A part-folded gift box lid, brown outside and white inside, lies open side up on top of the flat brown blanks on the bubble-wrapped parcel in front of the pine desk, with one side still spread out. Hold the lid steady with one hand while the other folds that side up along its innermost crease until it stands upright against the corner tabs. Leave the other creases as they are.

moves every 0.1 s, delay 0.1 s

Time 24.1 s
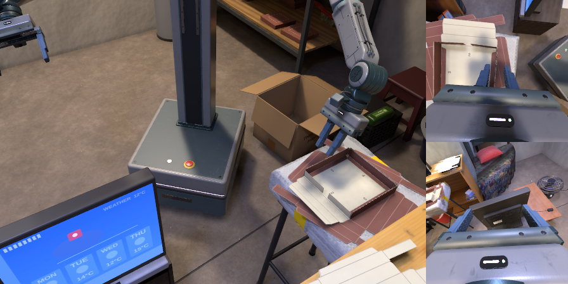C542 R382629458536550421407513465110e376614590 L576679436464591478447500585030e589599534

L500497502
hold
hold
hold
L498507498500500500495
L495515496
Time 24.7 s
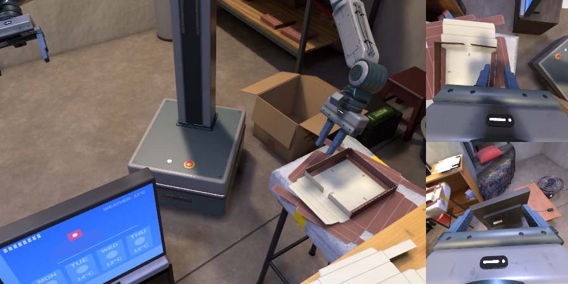C542 R382629458536550421407513465110e376614590 L576679436464591478447500585030e589599534

L492524494
L491527493
L491526493
L492522494
L493517497
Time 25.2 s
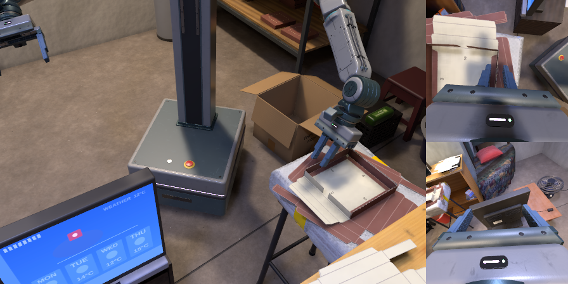C542 R382629458536550421407513465110e376614590 L573690433464591478447500585025e580603527

L495512498
L496506499500500500500
hold
hold
L500499501500500500495
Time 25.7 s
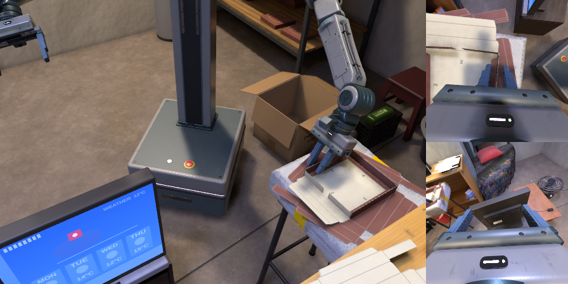C542 R382629458536550421407513465110e376614590 L571693433464591478447500585025e577603525

hold
hold
L500498501500500500495
hold
L500498501500500500495
L500499501
